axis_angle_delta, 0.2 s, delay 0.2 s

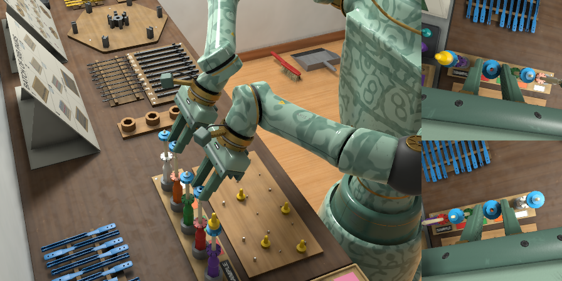R 626 -43 986, 49 0 -87, 0 -100 0, 28. L 624 107 986, 50 0 -87, 1 -100 1, 29. Base. Camera 864 734 1706, -29 -69 -66, -92 38 0

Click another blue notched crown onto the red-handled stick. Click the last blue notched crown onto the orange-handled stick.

right position: 0.1 0.0 -1.0; rotation: 0.11 -0.98 0.15 0.2; gripper: 0.0
left position: 0.3 0.0 -1.1; rotation: -0.10 -0.99 0.13 0.2; gripper: 0.0
base: 0.0 0.0 0.0
